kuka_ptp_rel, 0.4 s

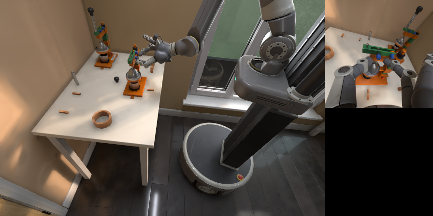R joints 11 30 26 138 33 -62 70, 653 100 1000, 90 6 -43, 19 -94 27, 29, tips 0 -30 176, 30 123 158, 0 23 178, -30 123 158. Torso joints 777. Base. Camera 312 767 1426, 19 -65 -74, -93 -35 8

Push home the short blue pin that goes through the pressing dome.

PTP_REL {A1 0.38, A2 -1.03, A3 -1.07, A4 1.21, A5 2.06, A6 -2.28, A7 0.19}
GRIP(26.2)
SET_thumb({thumb_x 0.0, thumb_y 1.0, thumb_z 0.3})
SET_index({index_x 0.0, index_y 1.6, index_z -0.8})
